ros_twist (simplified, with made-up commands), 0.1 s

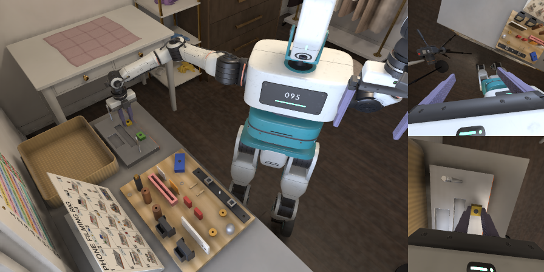R 85 -727 39, 0 0 -100, -85 52 0, 29. L 325 183 536, 0 0 -100, 0 -100 0, 128. Base. Camera 915 -40 1052, -63 -22 -75, -32 95 -1

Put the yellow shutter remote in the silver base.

right_twist: {linear: {x: 0.000, y: 0.000, z: 0.000}, angular: {x: 0.03, y: -0.02, z: 0.00}}
right_gripper: {position: 0.057}
left_twist: {linear: {x: 0.000, y: 0.000, z: 0.000}, angular: {x: 0.00, y: 0.00, z: 0.00}}
left_gripper: {position: 0.128}
cmd_vel: {linear: {x: 0.000, y: 0.000}, angular: {z: 0.00}}
